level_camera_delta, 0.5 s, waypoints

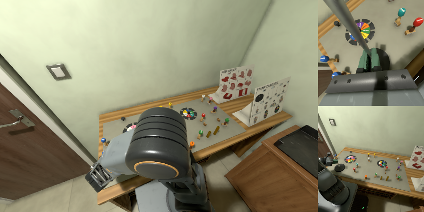R -164 545 277, 23 55 80, 96 1 -28, 7. Base. Camera 674, 0 66 75, 100 0 0

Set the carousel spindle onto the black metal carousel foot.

R499501497500500500493 B500500500
